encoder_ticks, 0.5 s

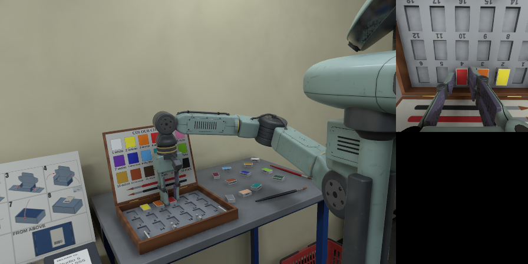R joints 11 102 -81 93 103 -98 77, 650 315 38, 0 0 -100, -12 99 0, 30. Torso joints 576. Base. Camera -176 548 422, 90 -38 -20, -40 -92 -6
2176,3209,1127,3106,3218,932,2922,30,576,0,0,2048

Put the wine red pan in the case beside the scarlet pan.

2216,3229,1171,3127,3248,895,2920,30,576,0,0,2048
